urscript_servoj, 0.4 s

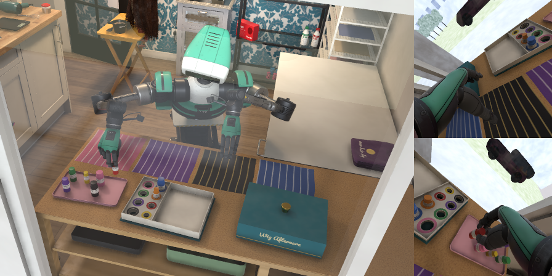R joints 105 72 -57 94 68 -87 33, 611 -430 944, 0 0 -100, 96 -29 0, 12, tips 14 32 124, 25 58 126, 6 60 125, -10 42 57, -22 41 51. L joints 117 29 -65 98 70 -93 48, 585 22 976, 0 0 -100, -96 29 0, 96, tips 15 12 123, 21 -106 124, 4 -106 125, -13 -107 122, -28 -104 102. Torso joints 88. Base. Camera 1880 -330 1993, -79 17 -59, 16 99 7
servoj([1.8395, 1.2545, -0.9929, 1.6350, 1.1857, -1.5264, 0.5810]) # right
rq_move(223) # right
set_thumb([0.014, 0.032, 0.124]) # right
set_index([0.025, 0.058, 0.126]) # right
set_middle([0.006, 0.060, 0.125]) # right
set_ring([-0.010, 0.042, 0.057]) # right
set_little([-0.022, 0.041, 0.051]) # right
servoj([2.0428, 0.4991, -1.1421, 1.7116, 1.2248, -1.6239, 0.8381]) # left
rq_move(0) # left
set_thumb([0.015, 0.012, 0.123]) # left
set_index([0.021, -0.106, 0.124]) # left
set_middle([0.004, -0.106, 0.125]) # left
set_ring([-0.013, -0.107, 0.122]) # left
set_little([-0.028, -0.104, 0.102]) # left
set_torso([0.088])
set_base([0.000, 0.000, 0.0000])

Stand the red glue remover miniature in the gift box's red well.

servoj([1.9453, 0.9968, -1.0734, 1.4576, 1.0845, -1.5662, 0.6338]) # right
rq_move(254) # right
set_thumb([0.017, 0.046, 0.120]) # right
set_index([0.023, 0.049, 0.123]) # right
set_middle([0.006, 0.055, 0.123]) # right
set_ring([-0.011, 0.043, 0.056]) # right
set_little([-0.021, 0.041, 0.052]) # right
servoj([2.0505, 0.4980, -1.1372, 1.7115, 1.2285, -1.6301, 0.8384]) # left
set_torso([0.086])
set_base([0.000, 0.000, 0.0002])
